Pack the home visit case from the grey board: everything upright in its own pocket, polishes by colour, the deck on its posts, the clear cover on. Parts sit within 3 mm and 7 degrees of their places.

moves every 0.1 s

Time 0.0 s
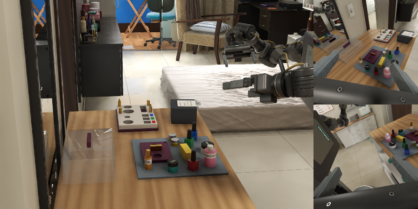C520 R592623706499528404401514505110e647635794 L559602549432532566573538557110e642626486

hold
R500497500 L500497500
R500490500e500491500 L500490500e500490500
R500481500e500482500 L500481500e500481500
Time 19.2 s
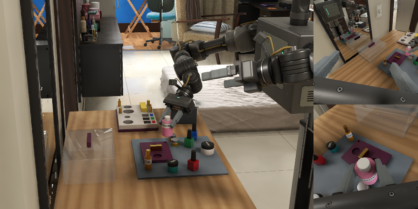C520 R509663632450558436421500561040e533622742 L539587524420532550559538571110e633612479

R462500543500508500500e516488533
R462499543500508500500e515486531
R461499544500508500500
R461499544500508500500
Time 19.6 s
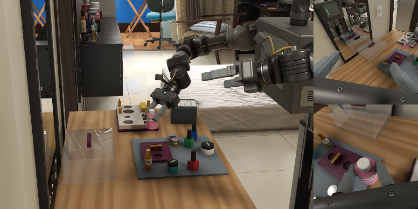C520 R493663649443558441428500569040e539617755 L539587524420532550559538571110e633612479

R461499544500508500500
R462500543500507500500
R463501542500507500500
R468503537500507500500
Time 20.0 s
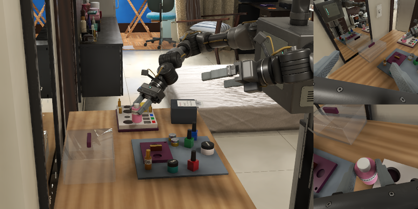C520 R478664666438558447435500576040e544614762 L539587524420532550559538571110e633612479

R474505531500506501500
R484508520
R492509510501502500500
R497507503
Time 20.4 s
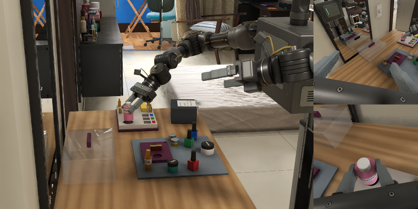C520 R470666675435558451440500580040e546615764 L539587524420532550559538571110e633612479

hold
hold
hold
R500501500499500500500
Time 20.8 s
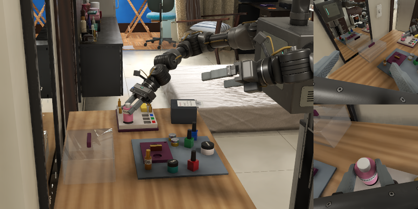C520 R470667675435558452440499580040e546615764 L539587524420532550559538571110e633612479

R500504500
R500506500
R500507500
R500508500e500501500
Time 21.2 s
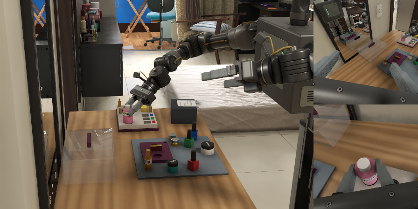C520 R470670675435558451440500580040e546616764 L539587524420532550559538571110e633612479

R501509500
R501509500
R501510500
hold
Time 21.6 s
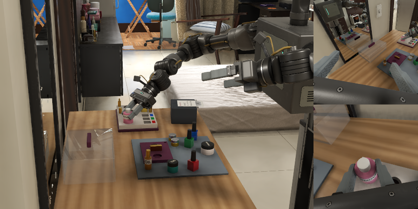C520 R470673675435558451440500580040e546618763 L539587524420532550559538571110e633612479

hold
hold
R500501501500500500510
R500501501500500500509
hold
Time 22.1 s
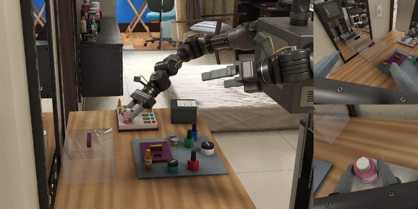C520 R470674675435558451440500580048e547618763 L539587524420532550559538571110e633612479

hold
hold
hold
R500483498
R501467494
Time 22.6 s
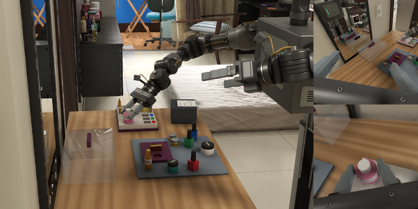C520 R470670675435558451440500580049e546617764 L539587524420532550559538571110e633612479

R505456484500499500500
R511458471500498500500
R514467457500498500500
R516480449500498500487e473493470
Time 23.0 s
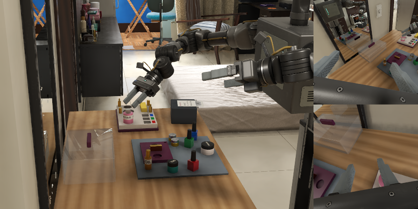C520 R474655663436558450438500579049e541611760 L539587524420532550559538571110e633612479

R518492445500497500500
R519499443500497500500
R520503443500497500500
R520504443
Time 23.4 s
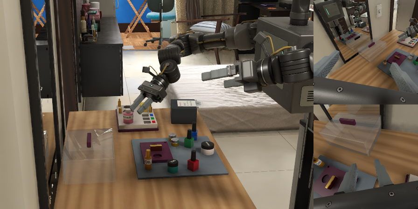C520 R482655640438557447435500576036e530612744 L539587524420532550559538571110e633612479

R520505443500498500500
R519505443500497500500e481506448
R519505443500497500500e484505446
R519505444500498500500e487505445
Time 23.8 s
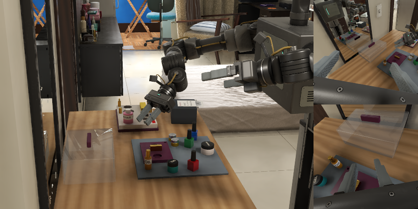C520 R490657617439557445433500574036e523615724 L539587524420532550559538571110e633612479

R519504444500498500500
R519504445500497500500
R518504451
R515504459500498500500
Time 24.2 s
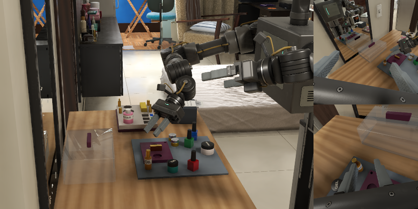C520 R496658599441557443431500572036e520618702 L539587524420532550559538571110e633612479

R511503471
R507501481
R503500491
hold
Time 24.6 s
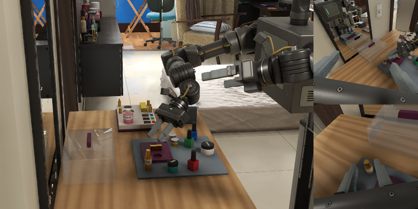C520 R499659589441557443430500572036e521619693 L539587524420532550559538571110e633612479

R500500500
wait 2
R492509493
R485518485
R483525484
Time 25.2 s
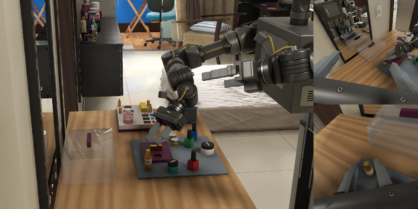C520 R497661588441558443430500572036e521620691 L539587524420532550559538571110e633612479

R488524487
R492520493
R497513497
hold
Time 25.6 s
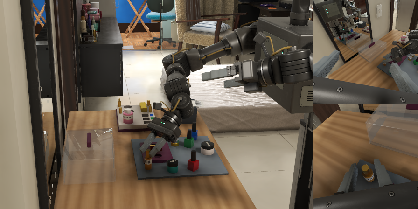C520 R493670583441558443430500572036e523622689 L539587524420532550559538571110e633612479

hold
R500500500
R500500500500499500473
hold
hold
